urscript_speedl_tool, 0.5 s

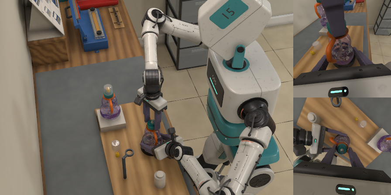R 8 1363 1239, 0 100 0, -67 0 75, 53. L 8 1480 1239, -47 53 71, 83 0 56, 89. Camera 1533, -1 70 72, 100 1 0

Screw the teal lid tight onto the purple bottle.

speedl(in_tool([0.000, 0.000, 0.000, 0.00, 0.00, -1.99]), a=5) # right
rq_move(150) # right
speedl(in_tool([0.000, 0.000, 0.000, 0.00, 0.00, 0.00]), a=5) # left
rq_move(96) # left
